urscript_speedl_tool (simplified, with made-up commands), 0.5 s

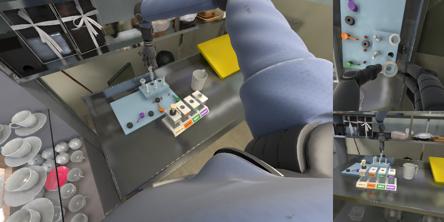R -116 582 829, 0 100 1, -61 -1 79, 34, tips 0 -27 176, 15 29 178, -15 29 178. Head -24 53. Camera 807, 0 81 59, 100 0 0

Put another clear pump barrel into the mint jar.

speedl(in_tool([-0.039, -0.197, -0.095, 0.00, 0.00, 0.00]), a=5)
rq_move(224)
set_thumb([0.000, 0.000, 0.000])
set_index([0.000, 0.000, 0.000])
set_middle([0.000, 0.000, 0.000])
set_head([0.00, 0.00])
